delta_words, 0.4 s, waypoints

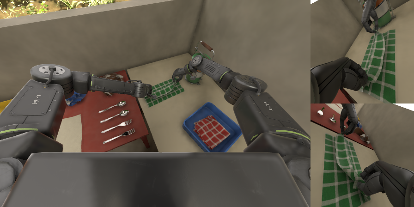R 152 570 515, -2 100 1, -94 -2 34, 0, tips 14 36 102, 19 48 105, 5 46 104, -8 36 47, -18 35 43. L -44 570 395, -1 100 2, -25 1 -97, 0, tips 15 -39 102, 20 -44 104, 6 -46 105, -9 -36 47, -18 -35 43. Base. Head 0 60. Camera 1434, 0 87 50, 100 0 0

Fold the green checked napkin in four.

R right 7 down 17 near 11 tipnear 1 ccw 3 open 1t500511495i499492497m499494497r500499501l501499501 L right 7 down 17 near 12 tipnear 1 cw 3 open 1t500489495i498505498m499506496r500500500l501501501 B500500500 E501500
